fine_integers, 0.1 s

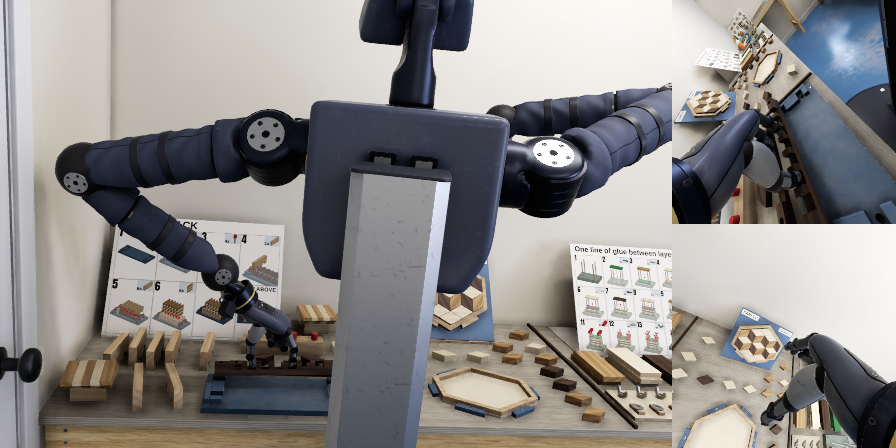R 453 -165 1252, 0 0 -100, 100 0 0, 96, tips 15 -12 123, 21 106 124, 4 106 125, -13 107 122, -28 104 102. L 201 226 927, 14 -1 -99, -25 97 -5, 41, tips 15 -9 124, 15 -84 125, 6 -45 63, -10 -43 56, -22 -42 51. Base. Camera -937 -17 1491, 97 12 -22, 14 -99 9
45317,-16529,125221,-22212,-22213,2,9600,1493,-1204,12306,2112,10564,12424,394,10632,12532,-1255,10668,12163,-2816,10435,10223,20123,22588,92660,-3836,29766,-420,4104,1469,-858,12418,1474,-8434,12530,612,-4489,6254,-982,-4310,5566,-2206,-4159,5069,0,0,0

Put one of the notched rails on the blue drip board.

45328,-16533,125206,-22213,-22214,1,9600,1492,-1200,12307,2112,10562,12425,393,10631,12533,-1256,10666,12164,-2816,10434,10224,20184,22596,92449,-3872,30025,-421,2560,1548,-2660,12234,1618,-6669,12374,612,-4492,6246,-993,-4247,5594,-2175,-4159,5061,1,1,0
